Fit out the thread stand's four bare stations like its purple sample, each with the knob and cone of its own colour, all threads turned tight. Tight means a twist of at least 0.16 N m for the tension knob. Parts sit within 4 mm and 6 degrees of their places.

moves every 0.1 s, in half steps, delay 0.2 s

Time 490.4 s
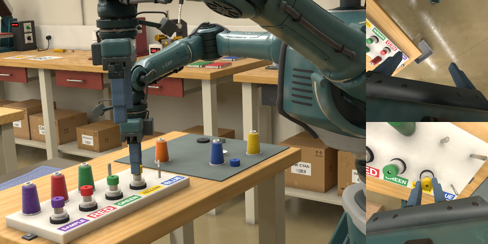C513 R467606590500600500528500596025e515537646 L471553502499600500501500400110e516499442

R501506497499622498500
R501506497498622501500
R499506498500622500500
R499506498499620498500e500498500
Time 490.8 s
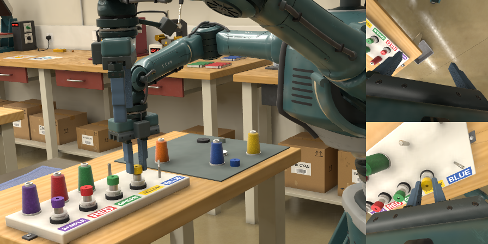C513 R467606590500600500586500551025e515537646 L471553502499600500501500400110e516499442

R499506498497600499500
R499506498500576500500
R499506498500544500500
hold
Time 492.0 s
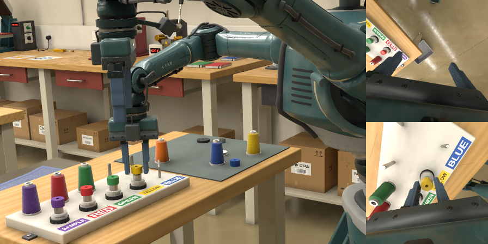C513 R467607590500600500600500509032e515538645 L471553502499600500501500400110e516499442

R500502500500378500500
R500500500500380500500
R501500502501380502500e500496500 Le501500502
R501500502501378502500
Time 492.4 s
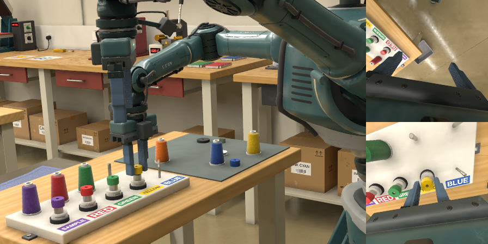C513 R467606590501600500557500582032e515538646 L471553502499600500501500400110e516499442

R500500500500378500500
R500500500500378500500
R500500500500378500500
R501500502500378500500e500496500 Le501500502
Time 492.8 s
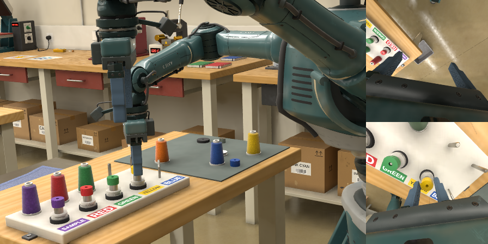C513 R468606590500600500474500597032e515538646 L471553502499600500501500400110e516499442

R501500502500378500500
R500500500500378500500
R498500501500378500500
R498500501500378500500
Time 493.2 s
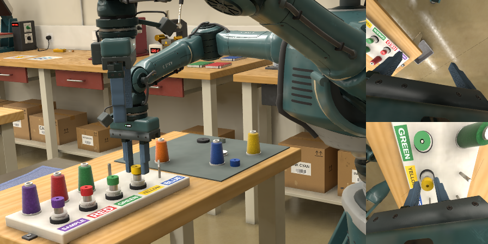C513 R468606590500600500409500542032e515538646 L471553502499600500501500400110e517499442

R498500501500378500500e499496498
R500500500500378500500
R499500498500378500500
R499500498500378500500
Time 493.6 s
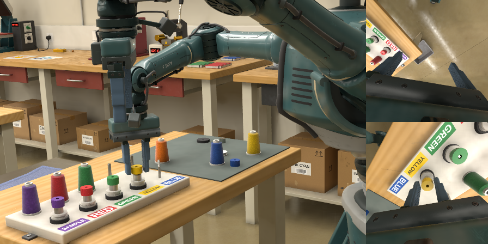C513 R467606590500600500409501458032e515538646 L471553502499600500501500400110e517499442

R500500500500378500500
R500500500500380500500e499496498
R500500500500380500500
R499500498500382500500
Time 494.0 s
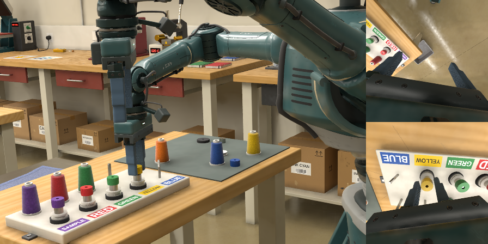C513 R467606590500600500474500403032e515539646 L471553502499600500501500400110e517499442

R500500500500398500500
R500500500500428500468
R500500500500484500500
R500500500500540500500
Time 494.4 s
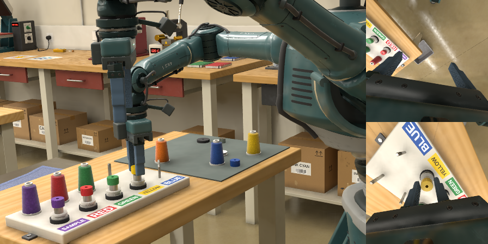C513 R467606590500600500548500413031e515538646 L471553502499600500501500400110e517499442

R500500500500584500500e499492498
R500500500500608500500
R500500500500620500500
R500500500500622500500
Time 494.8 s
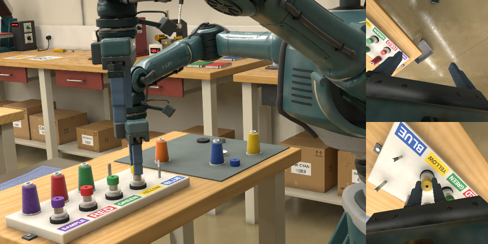C513 R467606590500600500517500401024e515538646 L471553502499600500501500400110e517499442

R501500502500622500500
R501500502500622500500e500498500
R501500502499622498500
R501500502499622498500
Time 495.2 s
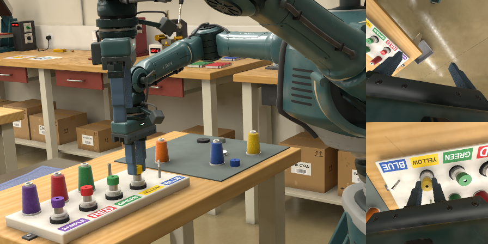C513 R467606590500600500436500423024e515538646 L471553502499600500501500400110e517499442

R501500502500622500500e500496500 Le501500502
R503500501500622500500 Le499508498
R503500501500622500500
R503500501499622498500
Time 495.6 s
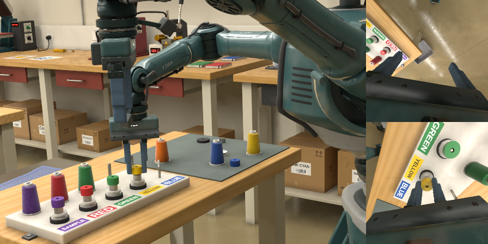C513 R467606590500600500400500500024e515538646 L471553502499600500501500400110e517498442

R503500501499622498500
R502500499499622498500e499494498
R502500499499622498500
R502500499499622498500
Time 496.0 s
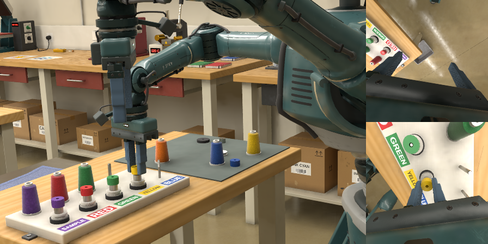C513 R467606590500600500435500576024e515538646 L471553502499600500501500400110e516499442

R502500499499622498500
R502500499499622498500
R502500499499622498500e500496500
R502500499499622498500
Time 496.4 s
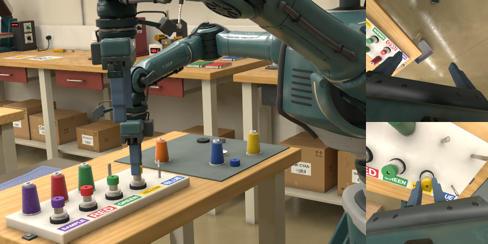C513 R467606590500600500517500599024e515538646 L471553502499600500501500400110e516499442

R501500497499622498500
R501500497500622500500
R501500497500622500500
R501500497499618498500e499494498
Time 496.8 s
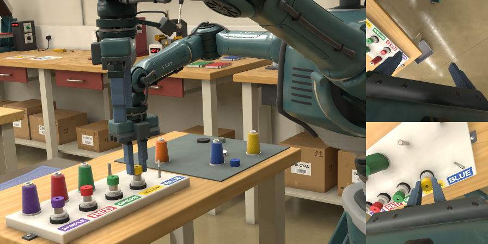C513 R467606590500600500586500550024e515538646 L471553502499600500501500400110e516499442

R499500498498600501500
R499498498498576501500
R499498498500542500500
R499498498500516500500
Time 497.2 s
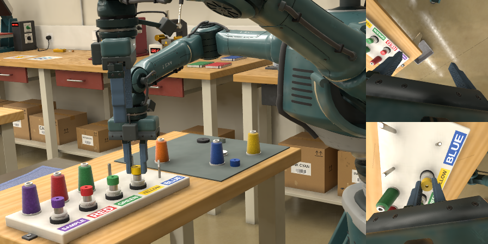C513 R467607590500600500597500476024e515537646 L471553502499600500501500400110e516499442

hold
hold
R501498497498472501510
R502498499498442501509
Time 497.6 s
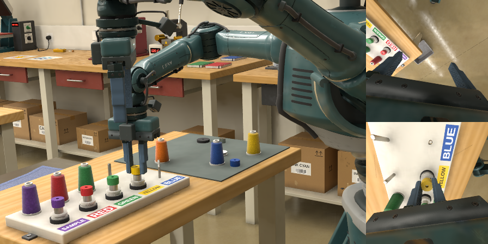C513 R467607590500600500593500464024e515537645 L471553502499600500501500400110e516499442

R500500500500412500500
R501502502500392500500
R500500500500382500500e500498500
R500500500500378500500
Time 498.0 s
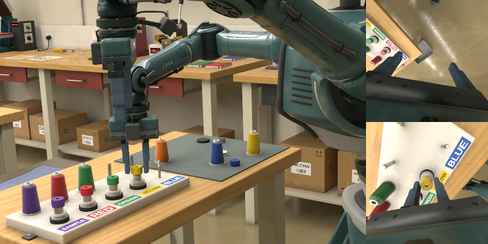C513 R467606590500600500600500510033e515538646 L471553502499600500501500400110e516499442

R500500500501378502500
R501502502501378502500
R501498502500378500500e500496500 Le501500502
R500498500500378500500
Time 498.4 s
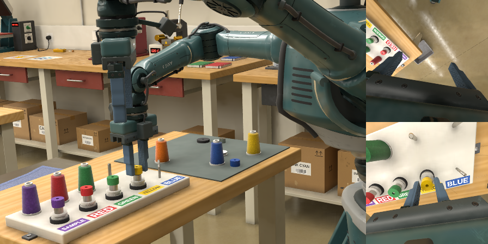C513 R468606590500600500557500582033e515538646 L471553502499600500501500400110e516499442

R500500500500378500500
R501502502500378500500
R501500502500378500500
R500498500500378500500e499492498
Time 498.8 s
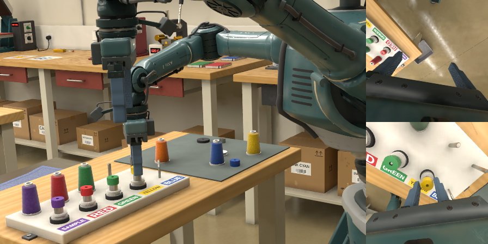C513 R468606590501600500474500596033e515538646 L471553502499600500501500400110e516499442

R500500500500378500500
R498500501498378501500
R498502501500378500500
R500500500500378500500
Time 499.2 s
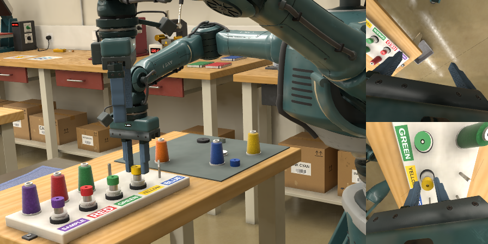C513 R468606590501600500409500542033e515537646 L471553502499600500501500400110e516499442

R500500500500378500500
R500500500498378501500e500498500
R498500501500378500500
R498500501501378502500
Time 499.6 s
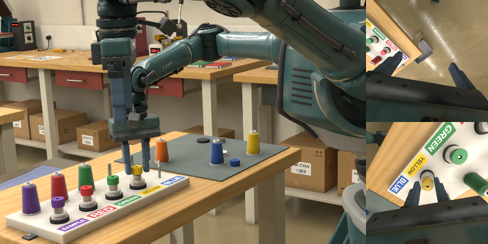C513 R468606590501600500410501457033e515539646 L471553502499600500501500400110e516499442

R499500498500378500500
R499500498500378500500
R500500500500378500500e499496498 Le501500502
R500500500500382500500
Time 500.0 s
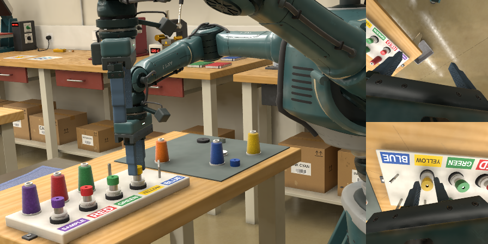C513 R467606590500600500475500403033e515538646 L471553502499600500501500400110e516498442

R500500500500400500500
R499500498500428500468
R500500500500484500500
R500500500500538500500
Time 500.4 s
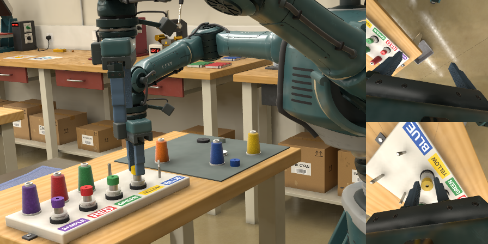C513 R467606590500600500549500413033e515538646 L471553502499600500501500400110e516498442

R501500502500584500500e500496500 Le501500502
R501500502500610500500
R501500502500620500500
R501500502500622500500
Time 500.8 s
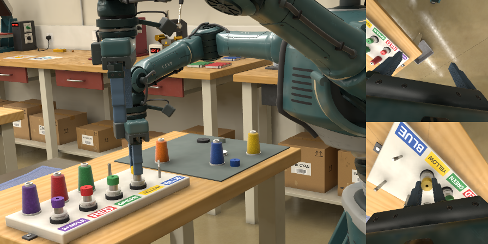C513 R467606590500600500518500402024e515538646 L471553502499600500501500400110e517498442

R503500501500622500500e499496498
R503500501500622500500
R503500501499622498500
R503500501499622498500
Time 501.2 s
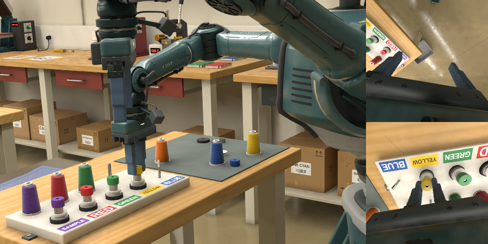C513 R467606590500600500436500423023e515538646 L471553502499600500501500400110e517498442

R503500501499622498500e499496498
R503500501499622498500
R503500501499622498500
R502500499499622498500
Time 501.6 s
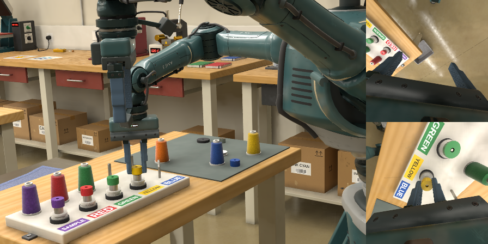C513 R467606590500600500400500500023e515538646 L471553502499600500501500400110e517498442

R502500499499622498500
R502500499499622498500e499494498
R502500499499622498500
R502500499499622498500
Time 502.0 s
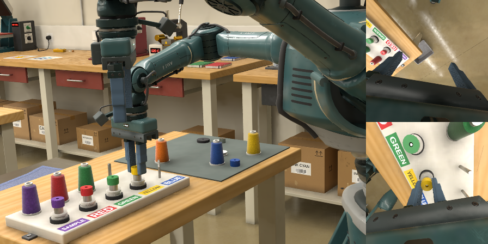C513 R467606590500600500435500576023e515538646 L471553502499600500501500400110e517499442

R502500499499622498500
R502500499500622500500
R502498499498622501500
R502498499497622499500e499496498
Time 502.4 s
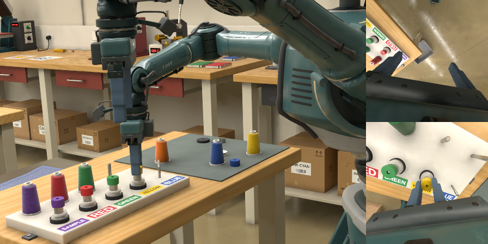C513 R467606590500600500517500599023e515538646 L471553502499600500501500400110e517499442

R501498497499622498500
R499498498500622500500
R500498500498622501500
R500498500498618501500e500498500
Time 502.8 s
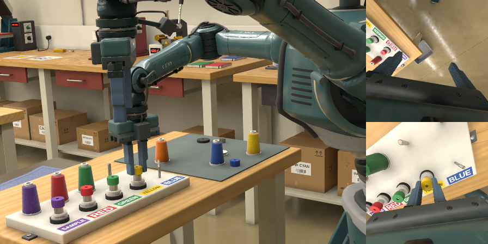C513 R467607590500600500586500550023e515538646 L471553502499600500501500400110e517498442

R500498500500600500500 Le496506498
R500498500500576500500
R500498500500542500500
R500498500498516501500
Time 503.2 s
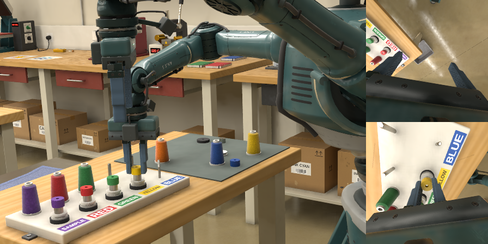C513 R467607590500600500597500476023e515538646 L471554502499600500501500400110e516498442

hold
R502498499500500500500
hold
R502498499500496500510
R502498499500472500509
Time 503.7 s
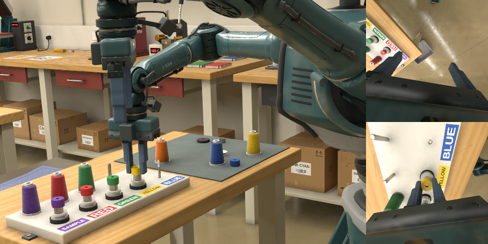C513 R467607590500600500593500464023e515538646 L471553502499600500501500400110e516499442

R500498500500444500500e499494498
R500500500500414500500
R500500500500392500500
R503502501500382500500
